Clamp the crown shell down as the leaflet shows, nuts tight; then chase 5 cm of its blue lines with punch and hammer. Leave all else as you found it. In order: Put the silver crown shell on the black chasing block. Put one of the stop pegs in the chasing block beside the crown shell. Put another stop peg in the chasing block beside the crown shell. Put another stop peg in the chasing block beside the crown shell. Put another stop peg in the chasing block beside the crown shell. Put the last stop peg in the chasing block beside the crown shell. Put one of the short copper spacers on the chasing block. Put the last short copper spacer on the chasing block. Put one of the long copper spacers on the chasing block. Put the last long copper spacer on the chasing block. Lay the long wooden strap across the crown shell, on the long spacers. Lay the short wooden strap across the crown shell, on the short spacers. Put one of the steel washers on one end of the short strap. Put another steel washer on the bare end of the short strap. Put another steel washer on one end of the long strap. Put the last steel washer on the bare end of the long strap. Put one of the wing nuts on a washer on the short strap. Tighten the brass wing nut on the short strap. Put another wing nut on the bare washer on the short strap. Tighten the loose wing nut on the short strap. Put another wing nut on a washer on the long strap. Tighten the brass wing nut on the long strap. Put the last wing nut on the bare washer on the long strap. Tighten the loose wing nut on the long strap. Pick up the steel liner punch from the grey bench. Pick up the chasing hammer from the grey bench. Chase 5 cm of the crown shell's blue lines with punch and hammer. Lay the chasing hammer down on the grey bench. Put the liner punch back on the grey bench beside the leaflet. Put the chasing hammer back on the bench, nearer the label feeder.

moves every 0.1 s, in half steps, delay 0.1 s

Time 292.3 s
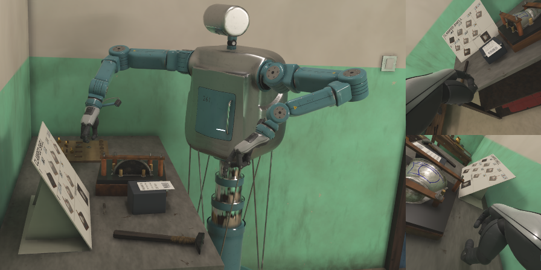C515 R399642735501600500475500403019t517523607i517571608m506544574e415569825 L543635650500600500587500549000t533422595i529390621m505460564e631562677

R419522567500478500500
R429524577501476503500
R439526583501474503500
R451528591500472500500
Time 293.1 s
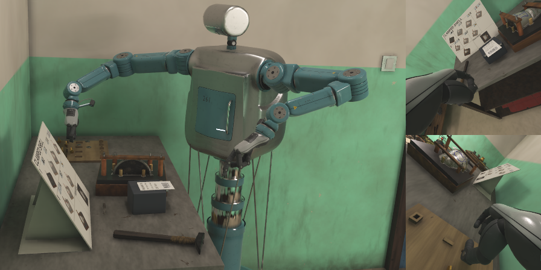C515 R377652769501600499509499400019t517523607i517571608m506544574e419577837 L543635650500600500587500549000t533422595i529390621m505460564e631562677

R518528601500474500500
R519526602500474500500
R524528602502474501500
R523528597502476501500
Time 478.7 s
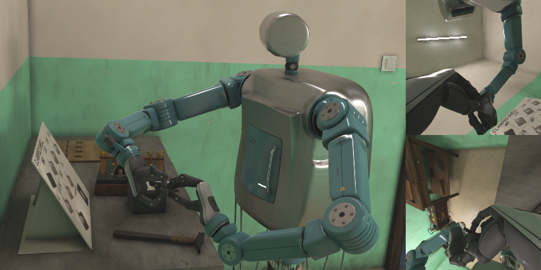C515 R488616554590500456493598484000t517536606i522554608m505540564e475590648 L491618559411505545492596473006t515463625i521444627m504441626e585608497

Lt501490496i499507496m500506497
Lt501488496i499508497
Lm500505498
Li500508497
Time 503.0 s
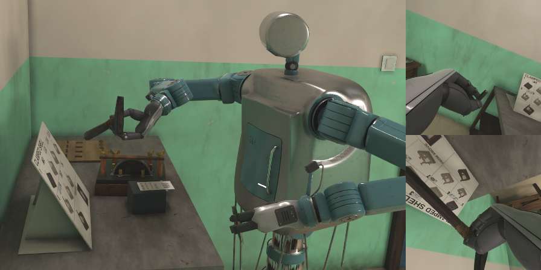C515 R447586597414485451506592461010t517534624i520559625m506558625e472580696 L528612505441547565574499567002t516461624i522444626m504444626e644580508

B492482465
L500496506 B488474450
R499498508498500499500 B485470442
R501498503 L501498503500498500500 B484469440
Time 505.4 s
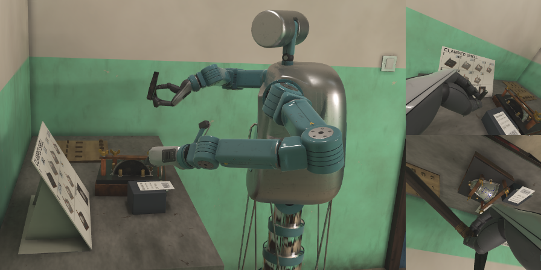C515 R463586723401485507483592463010t517534624i520559625m506558625e539580790 L479612601487547587599499516002t516461624i522444626m504444626e576580538

hold
hold
R499500497503500497500 L499478502
R496500494509502493500 L499454504
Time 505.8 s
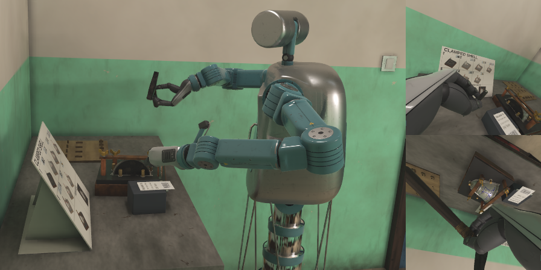C515 R463586723401485507483592464010t517534624i520559625m506558625e539580790 L479611601487547587599499516002t516461624i522444626m504444626e576580538

R496502494512502491500 L494430517
R496504492509502493500 L486418535499500502500
R499504497506502496500 L473426560499502504500
L463446580500502506500e420468493
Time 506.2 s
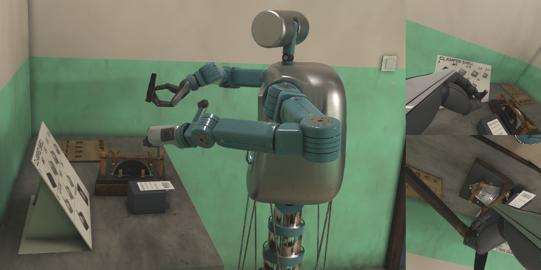C515 R462587722401490507488595470010t517534624i520559625m506558625e536578788 L476597606486547587599500516002t516461624i522444626m504444626e574573537

L462472591500502506500e408488496
L464490591500502506500
L461502592500500506500
L459506598500500506500
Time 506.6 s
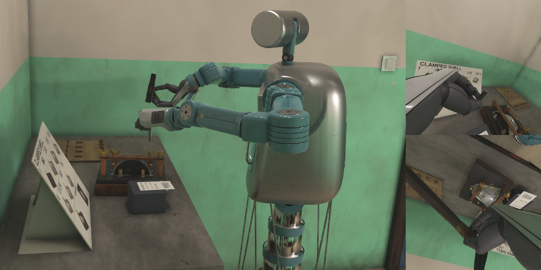C515 R462587722401490508488595471010t517534624i520559625m506558625e535578787 L468592625486548587599504513002t516461624i522444626m504444626e555569537

L462506603500500506500
R500500500 L466508605500500506500
L471508606502500507500
L476508606500502506500
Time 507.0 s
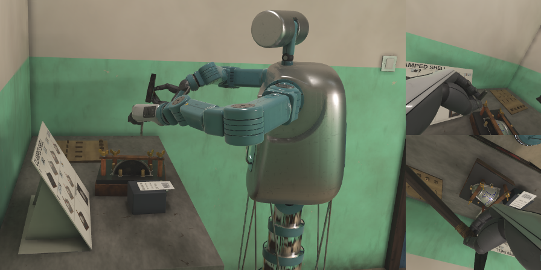C515 R462587722401490508488595471010t517534624i520559625m506558625e535578787 L460593647485547587599509512002t516461624i522444626m504444626e530568544

L481508608499502508500e402512574
R500498500 L485508609499500508500
L489508611500500506500
L493510610498500506500
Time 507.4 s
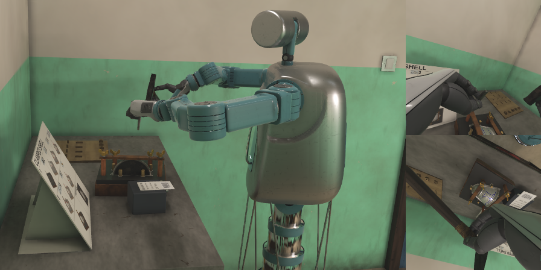C515 R462587722401490508488595471010t517534624i520559625m506558625e535578787 L456595670484547587598514511002t516461624i522444626m504444626e509571559

L496516609497502508500e437524601
L497528605500502506500e449526599
L497550592500500506500e465542589
L497574575e480556576
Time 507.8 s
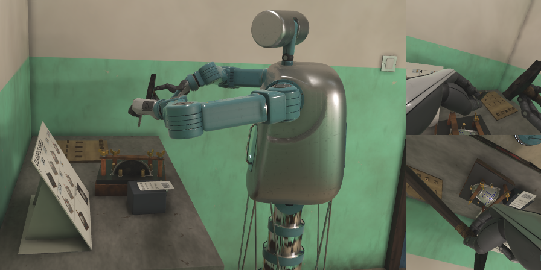C515 R462587722401490508488595471010t517534624i520559625m506558625e535578787 L455600693483547587598519509002t516461624i522444626m504444626e495577580

L499590552499500504500e497572556
L500598530e514588532
L500586511
L499564502
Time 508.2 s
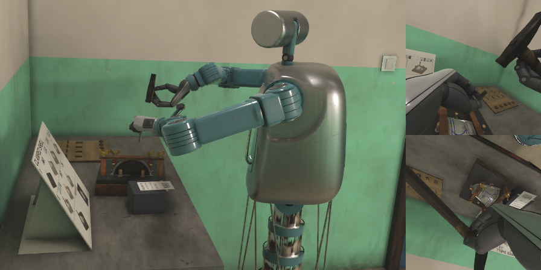C515 R462587722401490508488595471010t517534624i520559625m506558625e535578787 L455619703482547586597521509002t516461624i522444626m504444626e494591593

L500534500
L501514498
hold
hold
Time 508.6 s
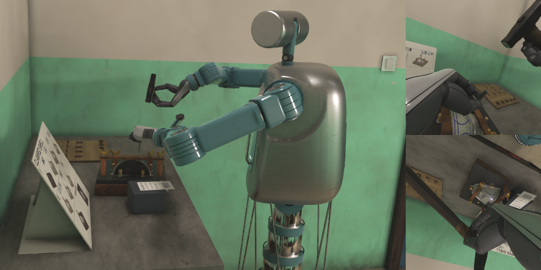C515 R462587722401490508488595471010t517534624i520559625m506558625e535578787 L454625703482547586597521509002t516461624i522444626m504444626e496598594

hold
R498514499 L499510497500504500500
R497532497 L498522495501508498500
R493552495498502499500 L494528492501508498500e515522488
R491566495498504499500 L495526490e516526491
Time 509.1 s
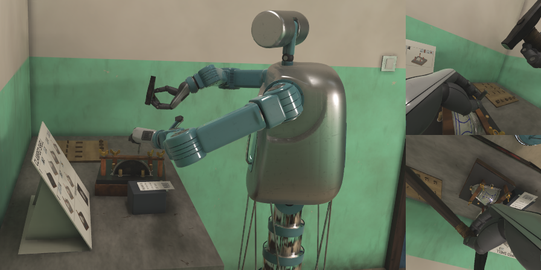C515 R461590722401490508488595471010t517534624i520559625m506558625e535580787 L454627703485547587598520506002t516461624i522444626m504444626e497599593

R492574493 L498514493500502500500
R492570493500502500500 L499504497
R495556496500502500500
R497538497
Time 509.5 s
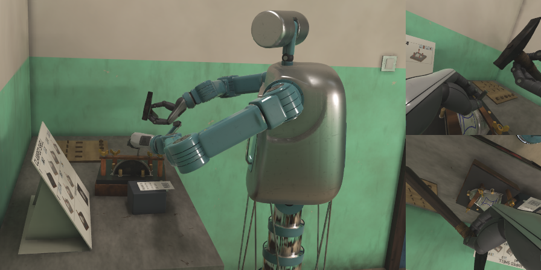C515 R459605720401490510488595471010t517534624i520559625m506558625e535588785 L454631702487547587598520504002t516461624i522444626m504444626e499602591

R499518497
hold
R500500500501502498500
hold
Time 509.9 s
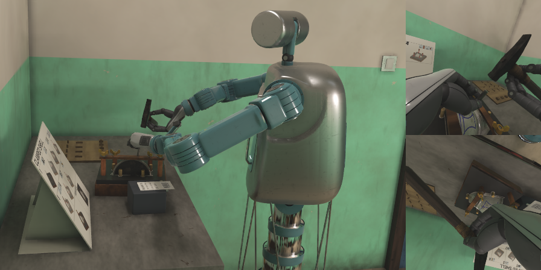C515 R459610720401490510488595471010t517534624i520559625m506558625e536591784 L454631702487547587598520504002t516461624i522444626m504444626e499602591

hold
hold
L500502500
L501504498
